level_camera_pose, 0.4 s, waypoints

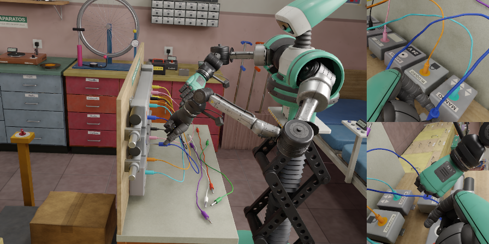R 23 454 1357, -65 76 2, -4 0 -100, 16, tips 15 25 124, 15 69 125, 6 43 74, -10 40 66, -22 39 59. L -27 541 1176, -64 65 -41, 4 -50 -86, 4, tips 15 -33 125, 16 -57 126, 7 -45 65, -10 -43 57, -22 -42 52. Base. Camera 1590, 2 36 93, 100 -6 0
R506614589435576502496500400016t500500500i500500500m500500500r500500500l500500500 L493635544436565459504450414004t500500500i500500500m500500500r500500500l500500500 B500500500

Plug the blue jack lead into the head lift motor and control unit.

L491635543435563458506450414000t500491497i501511497m500500499r499500499
